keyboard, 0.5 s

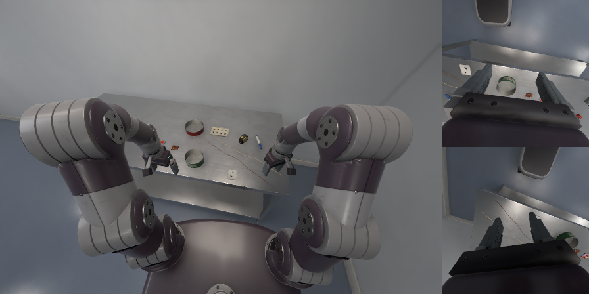R 232 589 348, -1 100 -1, -94 -2 -35, 56. L -248 571 340, 1 100 0, -98 1 19, 94. Camera 870, 0 77 64, 100 0 0

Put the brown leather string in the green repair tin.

R> d70 f101 w31 q24 j1 x18 L> a35 s10 e2
